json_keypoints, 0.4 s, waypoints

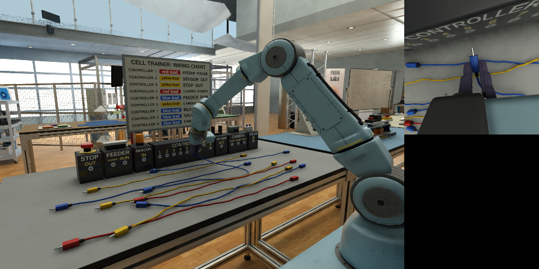R 670 130 63, 45 0 -89, -1 -100 -1, 12. Base. Camera -112 616 293, 81 -56 -17, -57 -82 -1
{"arm": {"points": [615.7, 129.9, 169.7, 670.0, 146.7, 62.8, 669.8, 114.2, 62.6]}, "base": [0.0, 0.0, 0.000]}

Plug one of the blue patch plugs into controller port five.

{"arm": {"points": [622.1, 129.3, 169.4, 676.6, 139.9, 62.6, 676.5, 119.9, 62.4]}}
